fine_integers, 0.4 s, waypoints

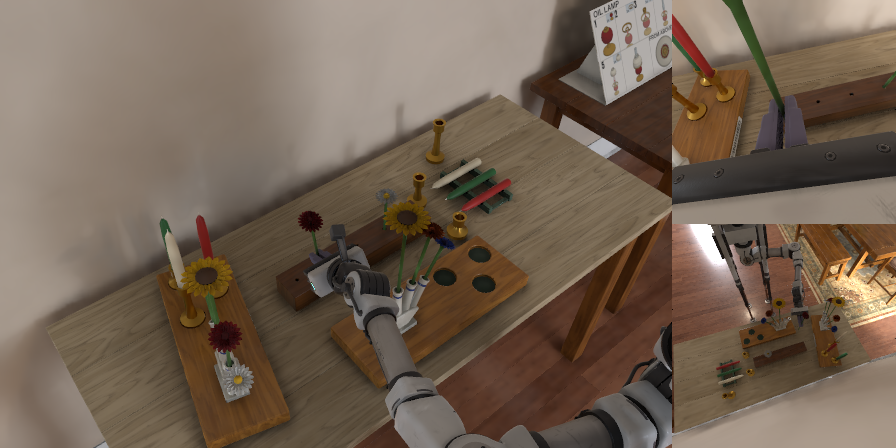R 871 211 234, 86 -14 -49, -10 -99 12, 5. Base. Camera 166 688 1202, 56 -42 -72, -61 -80 -1
87051,21099,23404,25870,-358,14933,469,0,0,0

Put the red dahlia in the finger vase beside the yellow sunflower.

77580,18098,25586,25568,1721,14720,574,3,3,-1
